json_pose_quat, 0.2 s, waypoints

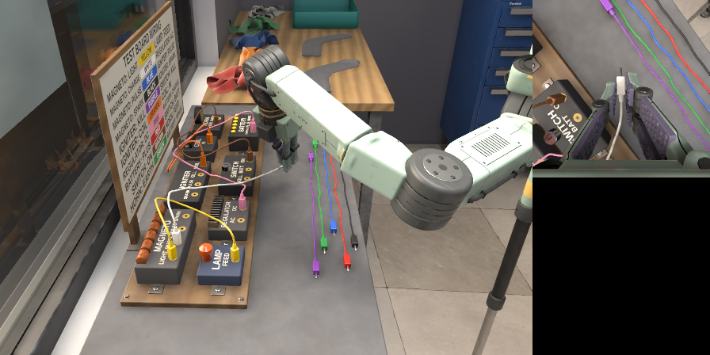R 703 -69 76, -15 -32 -94, -79 60 -8, 11. Base. Camera 697 854 594, 5 -85 -52, -100 -4 -2
{"arm": {"position": [0.703, -0.069, 0.076], "rotation": [0.138, 0.430, -0.885, 0.115], "gripper": 0.011}, "base": [0.000, 0.000, 0.000]}

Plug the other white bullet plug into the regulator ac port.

{"arm": {"position": [0.700, -0.051, 0.090], "rotation": [0.069, 0.398, -0.909, 0.101], "gripper": 0.000}}
